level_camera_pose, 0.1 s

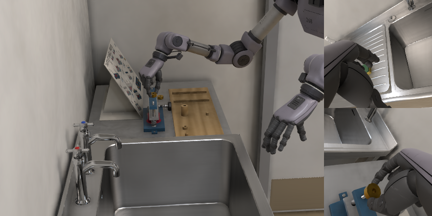R -61 754 1893, -1 100 0, -73 0 -69, 12, tips 15 28 124, 22 66 126, 5 45 63, -12 43 56, -28 40 51. L 317 630 1196, 0 100 0, 92 0 38, 96, tips 15 12 123, 26 -105 124, 5 -106 125, -16 -106 122, -40 -102 103. Base. Camera 923, -1 40 92, 100 3 0
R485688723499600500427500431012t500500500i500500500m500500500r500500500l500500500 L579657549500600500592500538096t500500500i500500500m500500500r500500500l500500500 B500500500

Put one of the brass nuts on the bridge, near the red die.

R485690723499600500427500431000t502512497i499487496r500500501
